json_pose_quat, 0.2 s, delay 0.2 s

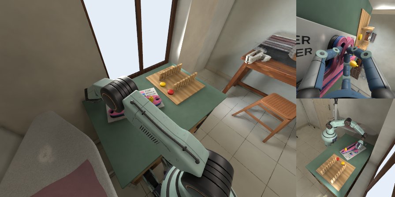R 589 -50 73, 1 -85 -52, -43 -47 77, 10, tips 0 -17 148, 10 5 147, -7 8 145. Base. Camera 40 163 668, 52 -40 -75, -61 -80 0
{"arm": {"position": [0.589, -0.050, 0.073], "rotation": [0.476, 0.851, -0.192, 0.113], "gripper": 0.010, "thumb": [0.000, -0.017, 0.148], "index": [0.010, 0.005, 0.147], "middle": [-0.007, 0.008, 0.145]}, "base": [0.000, 0.000, 0.000]}

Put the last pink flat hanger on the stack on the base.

{"arm": {"position": [0.591, -0.046, 0.073], "rotation": [0.475, 0.851, -0.192, 0.113], "gripper": 0.021, "thumb": [0.000, -0.019, 0.147], "index": [0.016, 0.009, 0.147], "middle": [-0.015, 0.009, 0.147]}}
